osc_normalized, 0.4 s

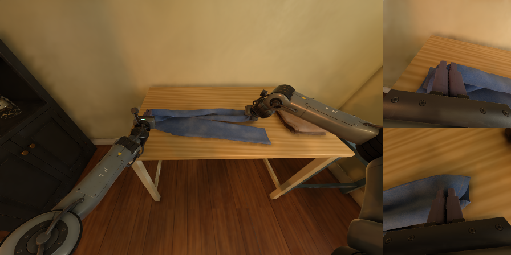R 547 -637 869, 52 -50 -69, -70 -72 0, 8. L 827 -140 895, 87 -48 -13, -49 -87 0, 6. Base. Head -32 45. Camera 229 -43 1334, 60 -37 -71, -53 -85 0

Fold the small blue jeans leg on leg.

[-0.200, 0.109, -0.188, 0.004, 0.001, -0.100, 0.88, 0.000, 0.000, 0.000, 0.000, 0.000, 0.000, 0.85, 0.000, 0.000, 0.000, 0.000, 0.000]
